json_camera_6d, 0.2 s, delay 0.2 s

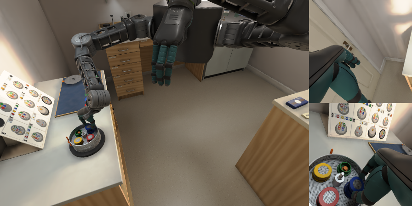R -329 113 781, -1 79 62, -89 -29 35, 17, tips 15 25 124, 15 71 125, 6 43 68, -10 41 61. L 30 -93 414, 4 74 67, 40 -62 67, 96, tips 15 12 123, 21 -106 124, 4 -106 125, -13 -107 122. Base. Camera 1537, -4 -74 -67
{"right": {"position": [-0.329, 0.113, 0.781], "rotation": [-0.454, 0.546, -0.704, -0.891, -0.289, 0.350], "gripper": 0.017, "thumb": [0.015, 0.025, 0.124], "index": [0.015, 0.071, 0.125], "middle": [0.006, 0.043, 0.068], "ring": [-0.010, 0.041, 0.061]}, "left": {"position": [0.030, -0.093, 0.414], "rotation": [-0.914, -0.242, 0.324, 0.403, -0.622, 0.672], "gripper": 0.096, "thumb": [0.015, 0.012, 0.123], "index": [0.021, -0.106, 0.124], "middle": [0.004, -0.106, 0.125], "ring": [-0.013, -0.107, 0.122]}, "base": [0.000, 0.000, 0.000]}

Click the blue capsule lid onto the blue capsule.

{"right": {"position": [-0.326, 0.118, 0.785], "rotation": [-0.454, 0.546, -0.704, -0.891, -0.289, 0.350], "gripper": 0.002, "thumb": [0.015, 0.029, 0.123], "index": [0.015, 0.067, 0.124], "middle": [0.006, 0.043, 0.069], "ring": [-0.010, 0.041, 0.061]}, "left": {"position": [0.030, -0.093, 0.414], "rotation": [-0.915, -0.242, 0.324, 0.403, -0.622, 0.672], "gripper": 0.096, "thumb": [0.015, 0.012, 0.123], "index": [0.021, -0.106, 0.124], "middle": [0.004, -0.106, 0.125], "ring": [-0.013, -0.107, 0.122]}, "base": [0.000, 0.000, 0.000]}
